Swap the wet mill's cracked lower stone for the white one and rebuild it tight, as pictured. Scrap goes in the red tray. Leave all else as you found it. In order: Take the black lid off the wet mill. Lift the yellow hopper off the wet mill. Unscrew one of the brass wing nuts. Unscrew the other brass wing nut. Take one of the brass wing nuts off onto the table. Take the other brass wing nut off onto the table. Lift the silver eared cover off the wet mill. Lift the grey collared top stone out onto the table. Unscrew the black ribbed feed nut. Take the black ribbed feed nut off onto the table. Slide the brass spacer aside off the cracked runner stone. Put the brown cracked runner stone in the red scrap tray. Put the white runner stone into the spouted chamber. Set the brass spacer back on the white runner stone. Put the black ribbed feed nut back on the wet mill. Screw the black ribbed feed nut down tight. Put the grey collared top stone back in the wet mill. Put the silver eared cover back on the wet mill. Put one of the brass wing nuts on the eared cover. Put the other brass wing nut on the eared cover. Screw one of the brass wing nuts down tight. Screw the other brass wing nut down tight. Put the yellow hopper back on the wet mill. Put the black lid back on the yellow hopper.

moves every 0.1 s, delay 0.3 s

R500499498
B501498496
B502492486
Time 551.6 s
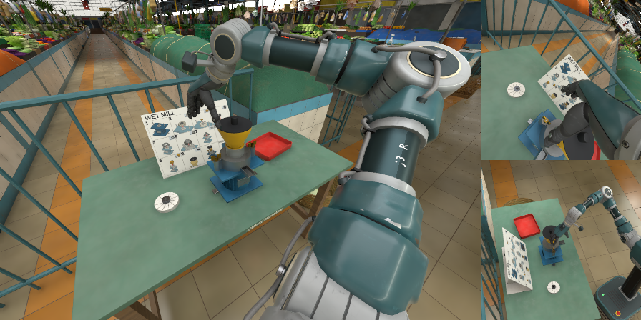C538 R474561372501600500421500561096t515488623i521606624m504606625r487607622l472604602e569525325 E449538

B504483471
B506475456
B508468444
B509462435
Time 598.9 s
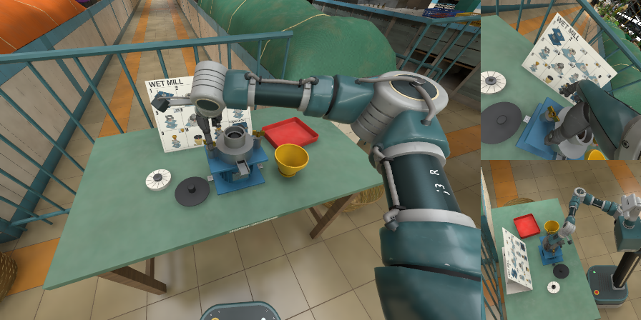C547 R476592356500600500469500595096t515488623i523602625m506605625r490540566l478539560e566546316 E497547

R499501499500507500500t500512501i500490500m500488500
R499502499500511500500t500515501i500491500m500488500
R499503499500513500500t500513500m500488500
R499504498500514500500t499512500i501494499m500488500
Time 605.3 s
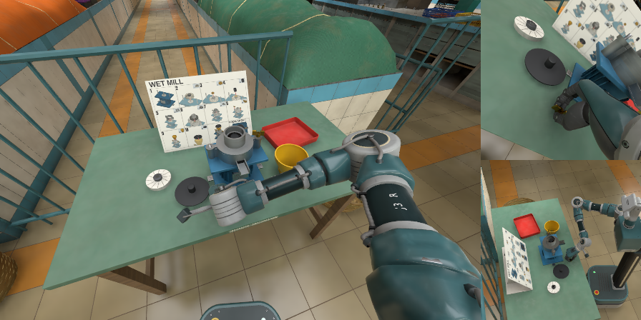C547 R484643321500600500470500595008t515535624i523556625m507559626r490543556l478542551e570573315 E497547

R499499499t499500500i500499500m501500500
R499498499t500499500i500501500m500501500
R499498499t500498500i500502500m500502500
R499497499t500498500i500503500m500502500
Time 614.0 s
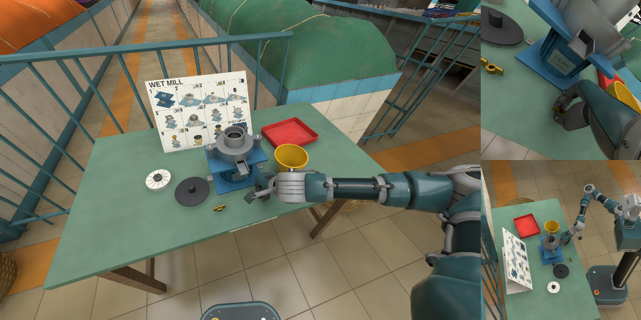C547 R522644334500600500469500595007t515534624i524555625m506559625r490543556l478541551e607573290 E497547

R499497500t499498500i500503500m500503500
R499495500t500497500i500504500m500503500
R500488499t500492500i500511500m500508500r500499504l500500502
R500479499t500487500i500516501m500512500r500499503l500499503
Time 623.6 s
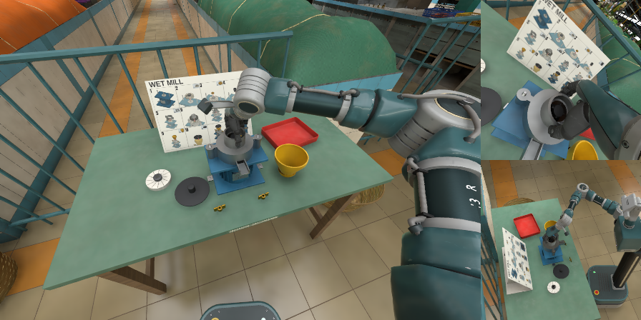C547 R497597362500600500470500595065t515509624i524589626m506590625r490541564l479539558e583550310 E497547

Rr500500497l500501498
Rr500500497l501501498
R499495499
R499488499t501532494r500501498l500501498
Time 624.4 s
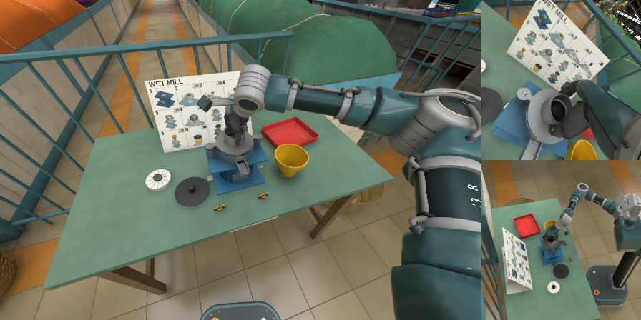C547 R497594362500600500470500595064t515510624i524589626m506589625r490541558l479541552e582549309 E497547

R488479490500501500500
R476485481500503500500m500484498r500501499
R464496472500504499500
R457503466500505499500
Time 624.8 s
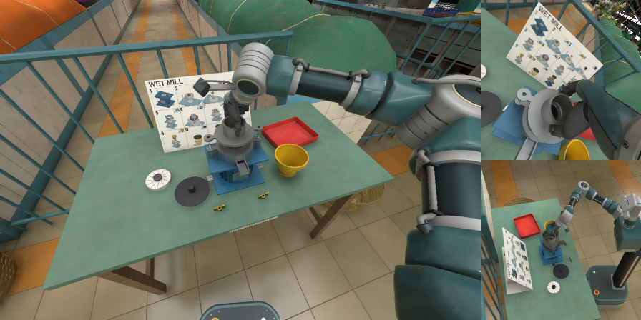C547 R495585361499600500470500595064t514510624i524589626m506590625r490542557l478542551e581543309 E497547

R454509463500505500500e462494513
R454511463500505500500e458495512
R455514464500505500500e455498511
R456517464500505500500e452502509
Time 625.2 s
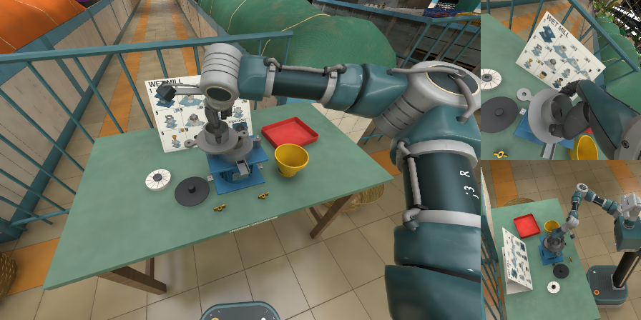C547 R480586348500600500477500597064t514510624i524589626m507590625r490543556l478542550e568541314 E497547

R457520465500504500500e451504507
R457522465500504500500e449505504
R458523466500504500500
R459526466500504500500e449522501
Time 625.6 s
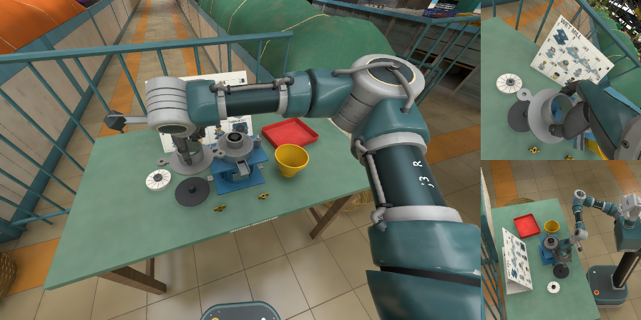C547 R462593334500600500483500599064t514510624i524589626m507590625r490543556l478542550e549541317 E497547

R460529468500504500500t503530494e449533499
R462532469500504500500
R465536471500504500500e456535492
R469540474500504500500
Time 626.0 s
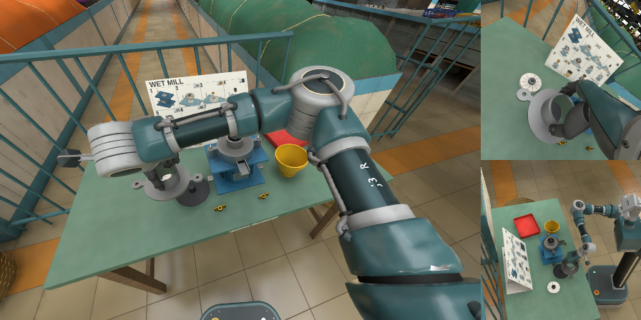C547 R444606319500600500490500600064t515510624i524589626m507590625r490543556l478542550e528549317 E497547

R476544480e472554489
R483545486e484564488
R492543491e495562488
R498535496e501547489
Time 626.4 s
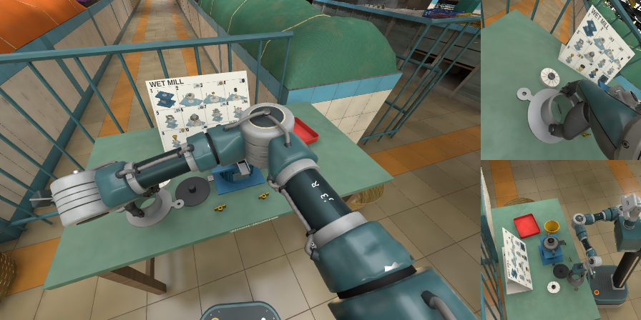C547 R433621310500600500494500600064t515510624i524589626m507590625r490543556l478542550e512565313 E497547

R501524498501500501500e503532492
R501515499e503520495
R501507499
hold
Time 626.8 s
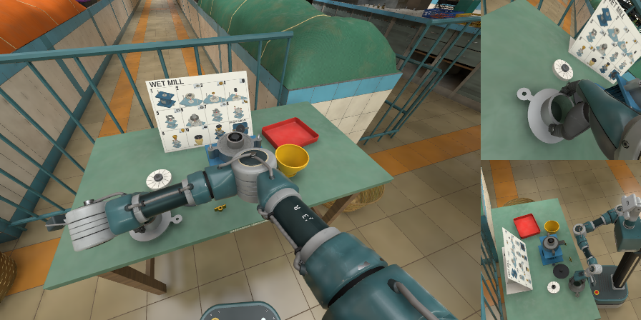C547 R431637308500600500495500600064t515510624i524589626m507590625r490543556l478542550e511585309 E497547

hold
Rt501523497i498489500m500488499e501504499
Rt500508500i499496500m500496500
R500499500t500499500i500501500m500501500e501505498
R500498500t500499500i500501500m500501500
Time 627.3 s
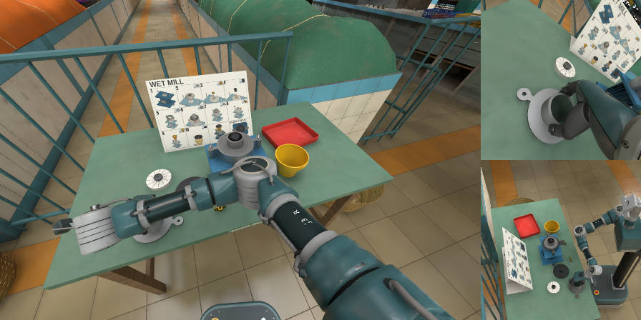C547 R431638308500600500495500600064t515510624i524589626m507590625r490543556l478542550e511588308 E497547

R501498499t500499500i500502500m500502500
R501496499t500499500i500503500m500503500
R501489499t500494500i500506500m500506500r500499501l500499501
R502480500t500486499i500509500m500510500r500497503l501497503
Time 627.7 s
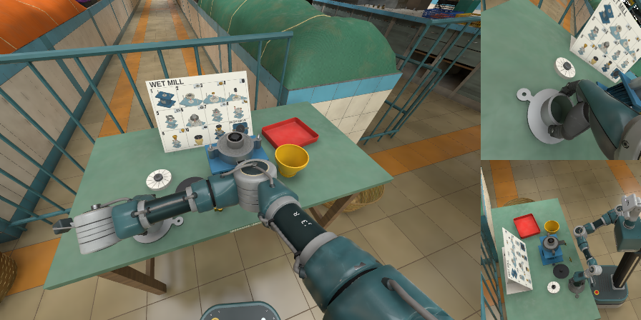C547 R430638308500600500495500600068t515507624i524590626m506591625r490543556l478542550e511590308 E497547

R509472506500499500500t500484499i500509500m500512500r500498506l500499504
R518468514500498500500t500485498i500507499m500509500r500499504l501498504e519481514
R527466522500496500500t500492499i500505499r500500503l500499505e531465521
R533466526500496500500r500500502e540458522
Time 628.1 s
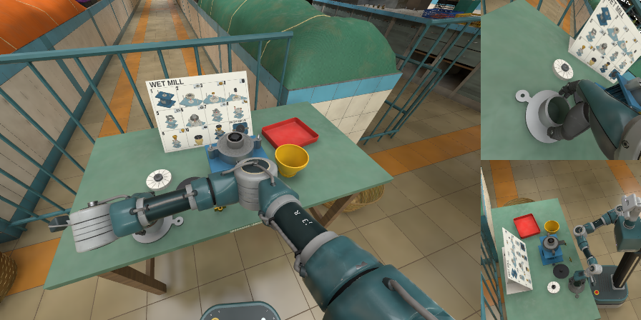C547 R432631309500600500494500600091t515495624i524601626m507601625r490540559l479540553e513587309 E497547

R537466529500496499500r500500502l500500504e543458518
R538468529500496499500r500500502l501500502e546463513
R539469530500495500500r500500502e548470508
R539470530500495500500r500500502e549479504
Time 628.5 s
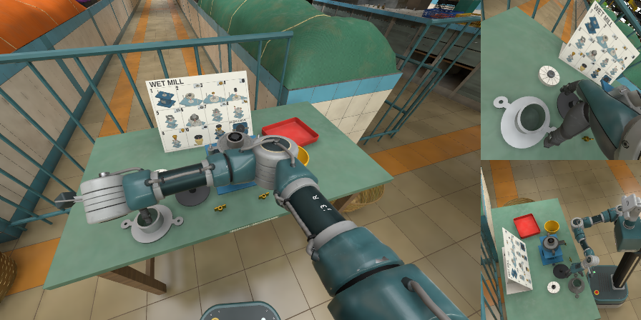C547 R442619318499600500490500599096t515487623i524605624m507606625r490540562l478539558e527572317 E497547

R539472531500496500500r500500502e549483501
R539473531500496500500
R540474531500496500500
R540474531500495500500e544497493
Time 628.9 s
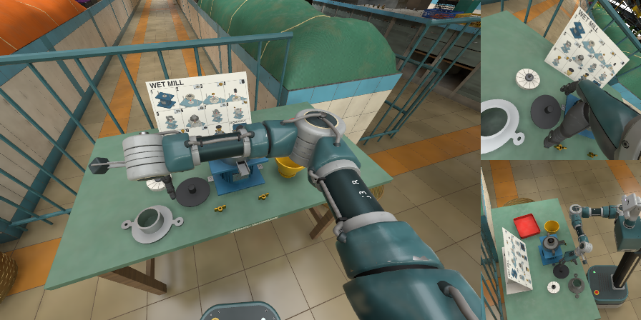C547 R458607331500600500483500599096t515487623i524606624m507606625r490540565l479539559e547562320 E497547

R541477532500495500500
R541480533500496499500
R541485533500496499500
R539489531500496500500
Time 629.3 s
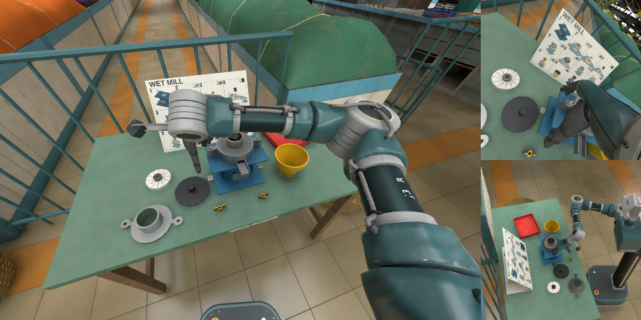C547 R477595346499600500475500597096t515487623i524606624m507606625r490540566l479539559e565560317 E497547

R533498526500497500500
R525506520501498500500
R513510511
R506510504
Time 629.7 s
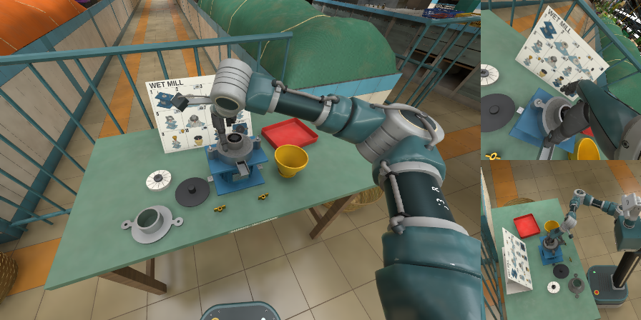C547 R493591359500600500470500596096t515487623i524606624m507606625r490540566l479539559e578560312 E497547

R501507500500500500500
hold
hold
hold
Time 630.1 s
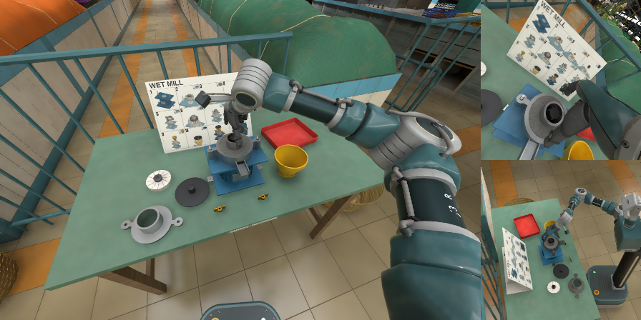C547 R497595362500600500469500595096t515487623i524606624m507606625r490540566l479539559e581562311 E497547

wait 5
R499509498t500505502i500493501m500495500
R499518498t500511502i500487501m500490500
R499521498t500511502i500486501m500488500
R499516499t500512500i500489500m500488500
R499509499t500510500i500489500m500488500
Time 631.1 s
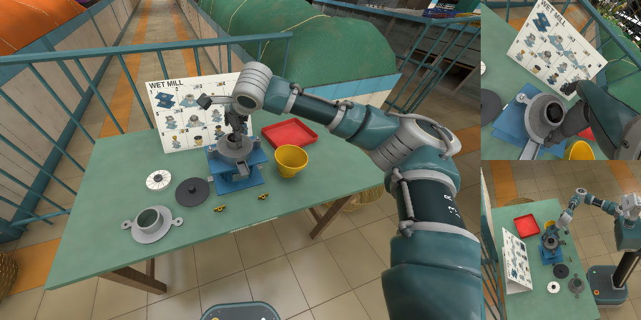C547 R497597362500600500469500595096t515490624i524601625m507604625r490540566l479539559e582564311 E497547

Rt500509500i500490500m500488500
Rt500510500i500489500m500488500
Rt500510500i500489500m500488500
Rt500509500i499500500m500496500
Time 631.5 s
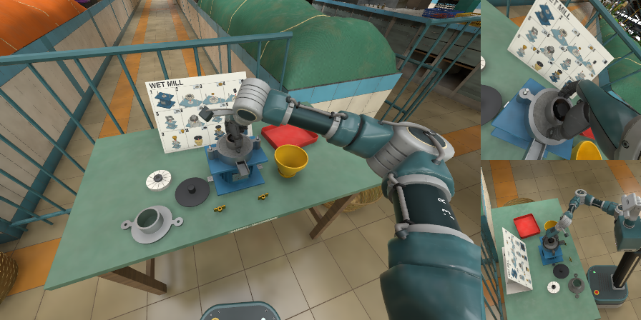C547 R497603362500600500469500595064t515506625i524583626m506586625r490540566l479539559e582567310 E497547

Rt500498500i499499500m500499500
Rt500514498i499493498m500494498r500500499l500500499
Rt502529494i499483497m499485496r500500497l500500498
Rt503540488i498478495m499479493l501500497
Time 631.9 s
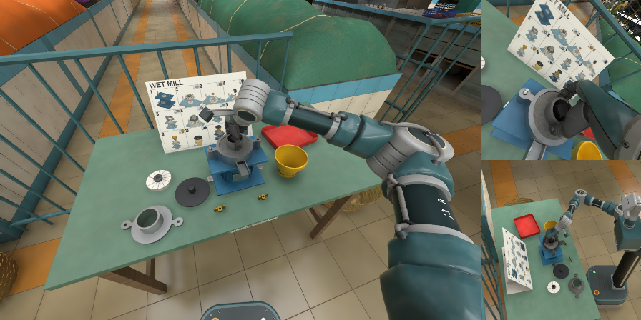C547 R497603362500600500469500595054t515511625i524580626m507580626r490540566l479539559e582566310 E497547

Rt503539489r500500497
Rt503541488i498476495m500477493r500500497l501501497
hold
Rr500500497l500500498
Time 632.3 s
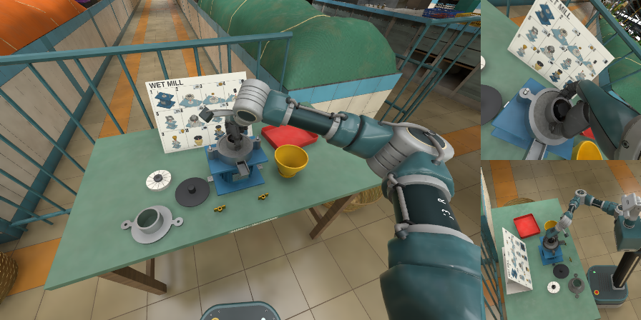C547 R497603362500600500469500595049t516514624i524578625m506579625r490540562l480539556e582567310 E497547

R499498499t502541487m499478493r500500497l500500498
hold
hold
R500492498t502542487r500501498l500501498
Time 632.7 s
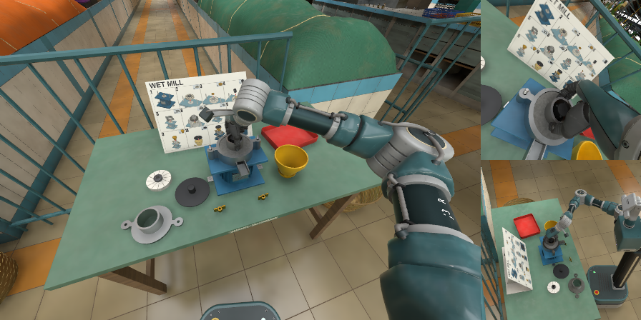C547 R497603362500600500470500595049t516513625i525577626m506578625r490540559l479539554e582566310 E497547

R500484499e500488501
R499474499e498483502
R499468499t503541487r499501499l500501499e497485503
R499459499
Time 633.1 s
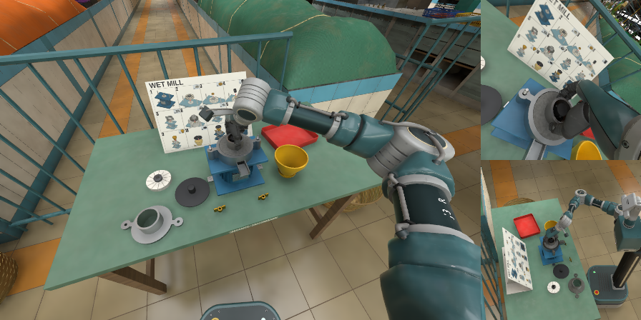C547 R497600362500600500469500595049t515513625i525577626m506578625r491541557l479540552e582564310 E497547

R499458499t504540488i497479495m499479493r499502499
R498464499
R495475500500501499500
R484488503500505499500
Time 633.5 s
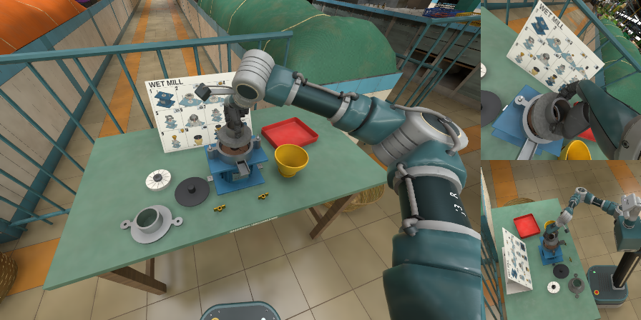C547 R497585362499600500469500595049t514513624i524576626m506578625r490542556l478541551e580557311 E497547

R471498507500510500500
R458510510500513500500t505541488i498478495e457495515
R451516512500515500500
R449522512501515499500
